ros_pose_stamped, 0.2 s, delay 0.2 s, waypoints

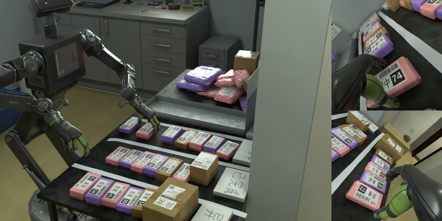R 439 -396 186, 8 1 -100, 100 2 8, 84, tips 15 -3 124, 24 96 125, 7 96 125, -10 40 66, -21 39 59. L 467 138 22, 8 1 -100, -100 0 -8, 84, tips 15 3 125, 24 -96 126, 7 -97 126, -10 -40 66, -21 -39 59. Base. Camera 1419 -1477 1073, -41 79 -45, 89 46 -2
right_pose: {position: {x: 0.4392, y: -0.3955, z: 0.1864}, orientation: {x: 0.698, y: 0.715, z: 0.029, w: 0.026}}
right_gripper: {position: 0.0840}
right_thumb: {thumb_x: 0.0150, thumb_y: -0.0027, thumb_z: 0.1241}
right_index: {index_x: 0.0235, index_y: 0.0963, index_z: 0.1251}
right_middle: {middle_x: 0.0067, middle_y: 0.0962, middle_z: 0.1250}
right_ring: {ring_x: -0.0100, ring_y: 0.0402, ring_z: 0.0657}
right_little: {little_x: -0.0211, little_y: 0.0387, little_z: 0.0592}
left_pose: {position: {x: 0.4667, y: 0.1377, z: 0.0218}, orientation: {x: -0.707, y: 0.706, z: -0.024, w: 0.030}}
left_gripper: {position: 0.0840}
left_thumb: {thumb_x: 0.0153, thumb_y: 0.0026, thumb_z: 0.1250}
left_index: {index_x: 0.0239, index_y: -0.0959, index_z: 0.1258}
left_middle: {middle_x: 0.0067, middle_y: -0.0968, middle_z: 0.1257}
left_ring: {ring_x: -0.0096, ring_y: -0.0402, ring_z: 0.0656}
left_little: {little_x: -0.0215, little_y: -0.0394, little_z: 0.0594}
base: {forward: 0.0000, left: 0.0000, turn_left: 0.000}

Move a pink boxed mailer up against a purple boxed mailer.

right_pose: {position: {x: 0.4391, y: -0.3955, z: 0.1864}, orientation: {x: 0.698, y: 0.715, z: 0.029, w: 0.026}}
right_gripper: {position: 0.0838}
right_thumb: {thumb_x: 0.0150, thumb_y: -0.0026, thumb_z: 0.1245}
right_index: {index_x: 0.0233, index_y: 0.0961, index_z: 0.1254}
right_ring: {ring_x: -0.0100, ring_y: 0.0402, ring_z: 0.0659}
right_little: {little_x: -0.0208, little_y: 0.0388, little_z: 0.0592}
left_pose: {position: {x: 0.4677, y: 0.1380, z: 0.0221}, orientation: {x: -0.712, y: 0.701, z: -0.023, w: 0.031}}
left_gripper: {position: 0.0776}
left_thumb: {thumb_x: 0.0153, thumb_y: -0.0004, thumb_z: 0.1250}
left_index: {index_x: 0.0239, index_y: -0.0929, index_z: 0.1258}
left_middle: {middle_x: 0.0067, middle_y: -0.0928, middle_z: 0.1257}
left_ring: {ring_x: -0.0096, ring_y: -0.0403, ring_z: 0.0649}
left_little: {little_x: -0.0213, little_y: -0.0396, little_z: 0.0579}
base: {forward: 0.0005, left: -0.0003, turn_left: 0.000}
